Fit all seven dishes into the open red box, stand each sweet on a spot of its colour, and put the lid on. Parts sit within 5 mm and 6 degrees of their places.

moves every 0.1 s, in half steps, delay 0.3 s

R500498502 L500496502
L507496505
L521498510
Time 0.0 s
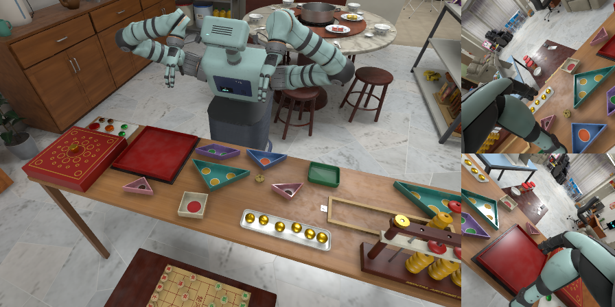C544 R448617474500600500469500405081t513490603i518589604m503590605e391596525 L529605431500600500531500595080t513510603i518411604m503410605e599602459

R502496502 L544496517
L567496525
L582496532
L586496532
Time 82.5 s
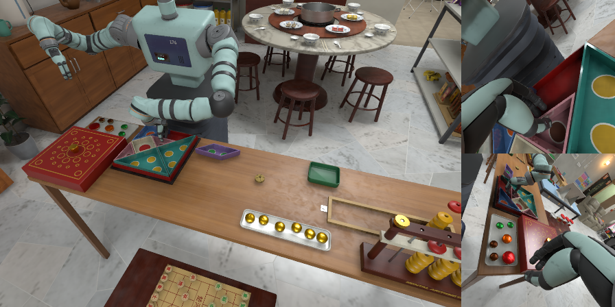C544 R326625500500600501554500416012t513527604i518552605m503552605e322621577 L429670450499598483484483403013t512474604i518447606m504448605e494615428

L502452502
L502470500
hold
hold
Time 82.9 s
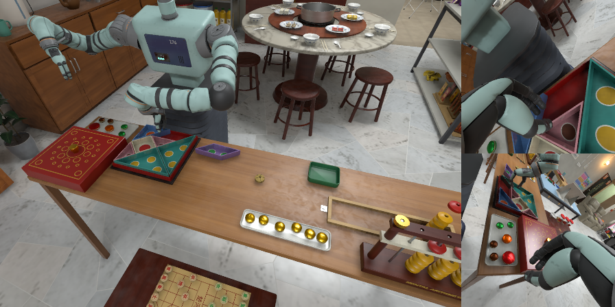C544 R326625500500600501554500416012t513527604i518552605m503552605e322621577 L429657450499598482484482403017t512475604i518446605m504446605e494606426

hold
hold
B500501500
B500508500
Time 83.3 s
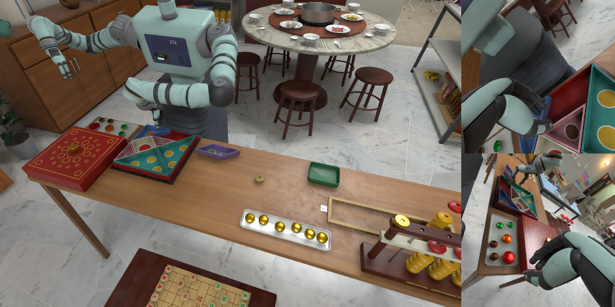C544 R326625500500600501554500416012t513527604i518552605m503552605e322621577 L429654450499598483484483403017t512475604i518446605m504446605e494603425

L504496501 B500522500
B501537500
B501548500
B501554500
B501556499
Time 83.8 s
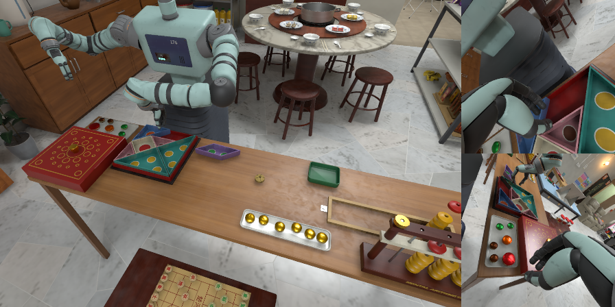C544 R329626499501600500554500416012t513527604i518552605m503552605e326621575 L432654449500598482484483403017t512475604i518446605m504446605e498603424

B501552499
B500542500
B500529500
B500515500
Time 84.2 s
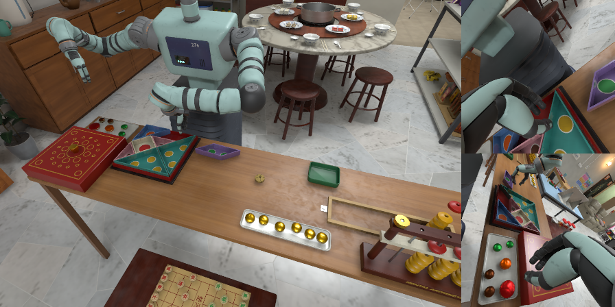C544 R353625490500600501554501416012t513527604i518552605m503552605e347621568 L456654441499598483484483403017t512475604i518446605m504446605e520603416

hold
hold
hold
hold
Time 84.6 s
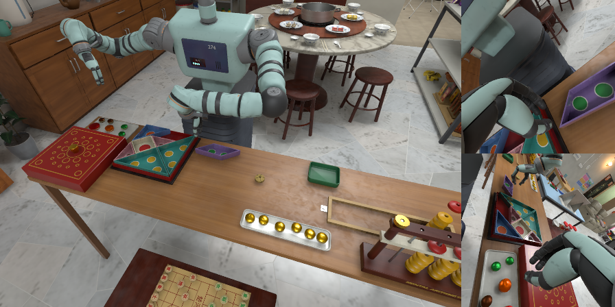C544 R366624486500600501554501416012t513527604i518552605m503552605e361621564 L468654437499598483484483403017t512475604i518446605m504446605e532603412

hold
hold
hold
hold
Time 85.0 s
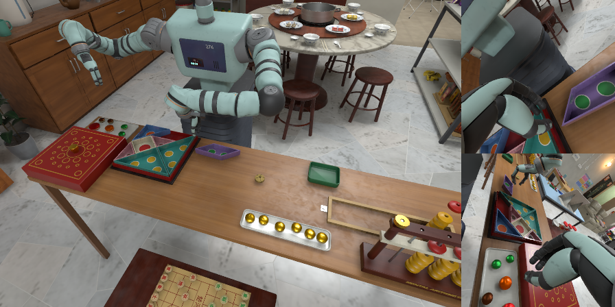C544 R364625487501600501554500416012t513527604i518552605m503552605e360621564 L467654437500598483484483403017t512475604i518446605m504446605e532603412

L512498504498504502500
L530498505496508501500
L551498509491512503500
L569500511487518506500
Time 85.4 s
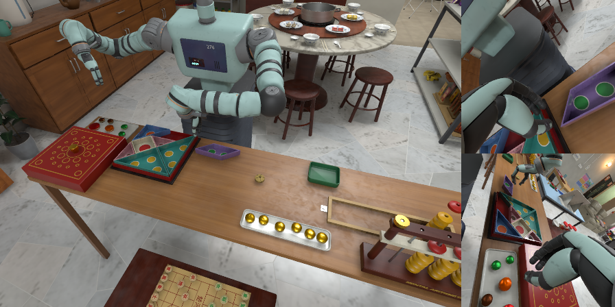C544 R365625486500600501554501416012t513527604i518552605m503552605e360621564 L467654437499598483484483403017t512475604i518446605m504446605e532603412

L579508515487522506500
L577518515487520506500
L557526509489516504500
L536530506494510501500
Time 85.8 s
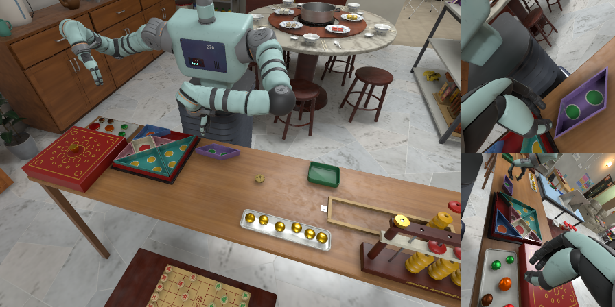C544 R365625486500600501554500416012t513527604i518552605m503552605e360621564 L475654438496597478477477405017t512475604i518446605m504446605e541602412

L517526505498504500500
L506518503
hold
L502500500
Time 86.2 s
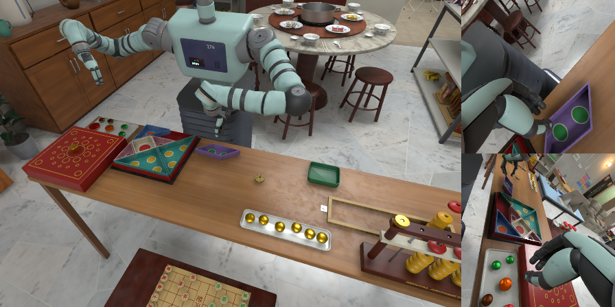C544 R365625487500600501554500416012t513527604i518552605m503552605e360621564 L489660440488595470465468412017t512475604i518446605m504446605e553605415

hold
hold
L504504501
L504512501
L502524502
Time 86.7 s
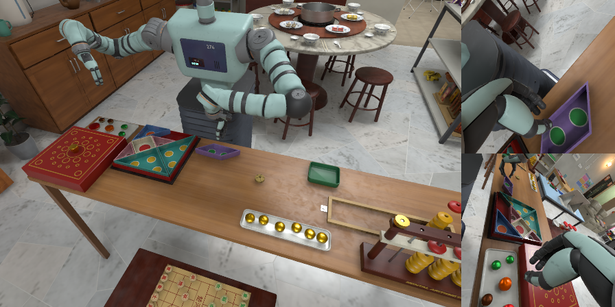C544 R365625487500600501554500416012t513527604i518552605m503552605e360621564 L490662440488595470465468412017t512475604i518446605m504446605e553607416

L502534502
L504536501
L504530501t500498500i500501500m500503500
L502520500t500496500i500504500m500505500
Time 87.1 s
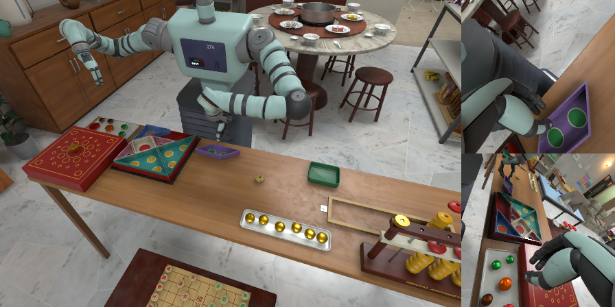C544 R365625487500600501554500416012t513527604i518552605m503552605e360621564 L490666440488595470465468412017t512475604i518446605m504446605e553610416

L502512500m500505500
Lt500496500i500504500m500505500
Lt500496500i500504500m500505500
L502498502i500504500m500505500
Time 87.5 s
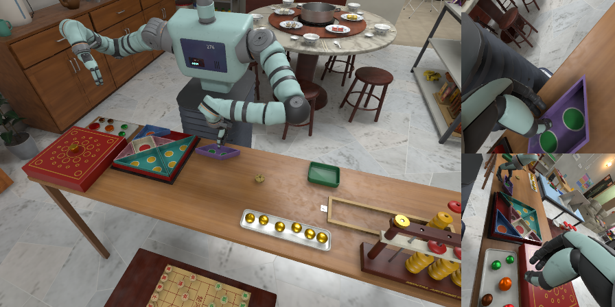C544 R365625486500600501554500416012t513527604i518552605m503552605e360621564 L490673440488595470465468412013t512474604i518447605m504448605e554615418

Lt500496500i500504500m500505500
Lt500496500i500504500m500500499
Lt500501500i500504500m500499499
Lt500499499m500502499
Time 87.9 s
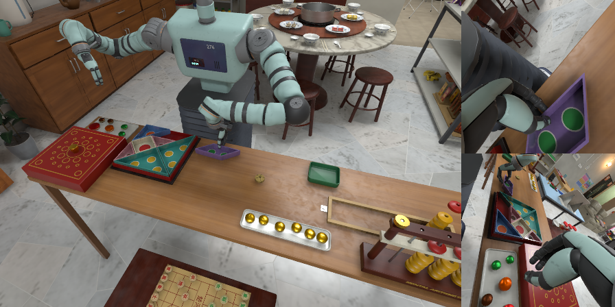C544 R365625487500600501554500416012t513527604i518552605m503552605e360621564 L490673440488595470465468412004t512469604i518452605m504454606e554616418

Lt501494498i499502499m500504499
Lt501489497i499504498m500505499
Lt501487496i499505497
L502496502
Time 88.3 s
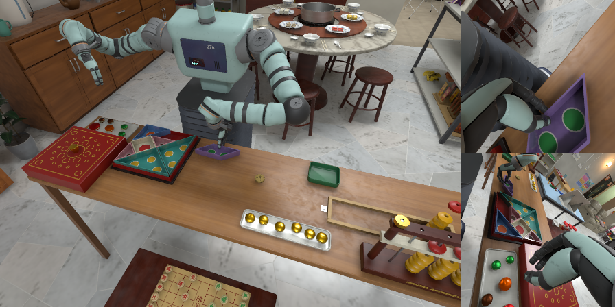C544 R365625487500600501554500416012t513527604i518552605m503552605e360621564 L490673440488595470465468412002t512470605i518455606m503454605e554616418

L502490500t501489496m500504498
L502480500e502494498
L504464503
L502448502
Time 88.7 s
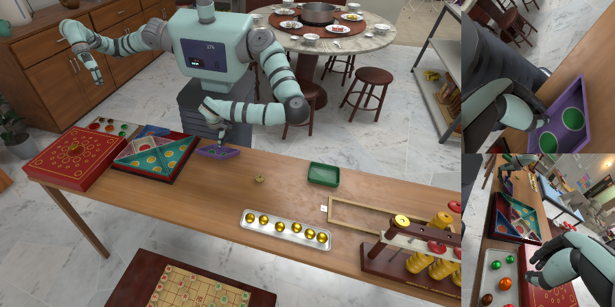C544 R365625486500600501554500416012t513527604i518552605m503552605e360621564 L490673440488595470465468412000t513468604i518455605m503456605e554616418

L493436503
L485434508
L469444517
L451458524500498500500
